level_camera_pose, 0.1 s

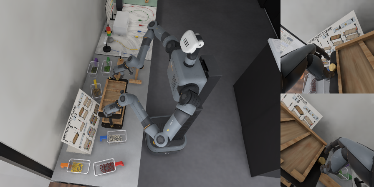R -130 1216 952, -11 99 1, -99 -11 0, 27, tips 17 16 124, 26 75 125, 6 44 75, -13 40 67. L -167 1217 611, -10 99 -3, 96 10 27, 25, tips 17 -17 124, 26 -73 125, 6 -44 75, -13 -40 67. Base. Camera 1462, 4 84 55, 100 -5 0
R467804488489599501401489500027t500500500i500500500m500500500r500500500 L458804403490599497596510527025t500500500i500500500m500500500r500500500 B500500500

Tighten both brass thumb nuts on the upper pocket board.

R467804488493600500400493497023t500499500i499494499m500500501 L458805403494600497593507535023t500501500i500501500m500500499r500499500
